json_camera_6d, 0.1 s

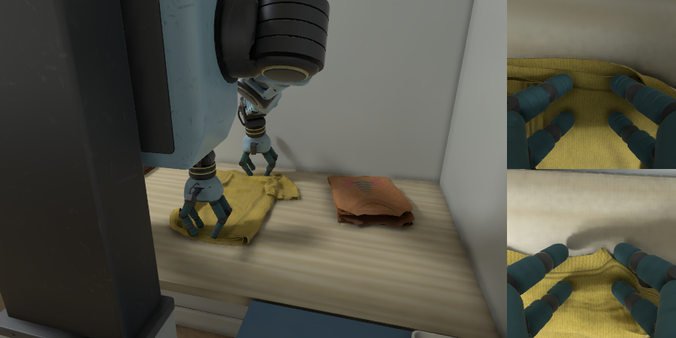R 19 4 1167, 9 82 57, 97 5 -23, 36, tips 18 -26 131, 19 26 131, -19 26 131, -19 -26 131. L -108 137 857, 2 93 38, -98 -6 21, 29, tips 18 23 131, 19 -23 131, -19 -23 131, -19 23 131. Base. Camera 465, -2 -93 -38
{"right": {"position": [0.019, 0.004, 1.167], "rotation": [0.221, -0.572, 0.790, 0.971, 0.054, -0.233], "gripper": 0.036, "thumb": [0.018, -0.026, 0.131], "index": [0.019, 0.026, 0.131], "middle": [-0.019, 0.026, 0.131], "ring": [-0.019, -0.026, 0.131]}, "left": {"position": [-0.108, 0.137, 0.857], "rotation": [-0.219, 0.372, -0.902, -0.975, -0.063, 0.211], "gripper": 0.029, "thumb": [0.018, 0.023, 0.131], "index": [0.019, -0.023, 0.131], "middle": [-0.019, -0.023, 0.131], "ring": [-0.019, 0.023, 0.131]}, "base": [0.000, 0.000, 0.000]}

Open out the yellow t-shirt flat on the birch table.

{"right": {"position": [0.019, 0.004, 1.167], "rotation": [0.221, -0.573, 0.789, 0.971, 0.055, -0.233], "gripper": 0.036, "thumb": [0.018, -0.026, 0.131], "index": [0.019, 0.026, 0.131], "middle": [-0.019, 0.027, 0.132], "ring": [-0.019, -0.026, 0.131]}, "left": {"position": [-0.110, 0.142, 0.850], "rotation": [-0.220, 0.371, -0.902, -0.975, -0.062, 0.213], "gripper": 0.030, "thumb": [0.019, 0.024, 0.131], "index": [0.019, -0.023, 0.131], "middle": [-0.019, -0.023, 0.131], "ring": [-0.019, 0.024, 0.131]}, "base": [0.000, 0.000, 0.000]}
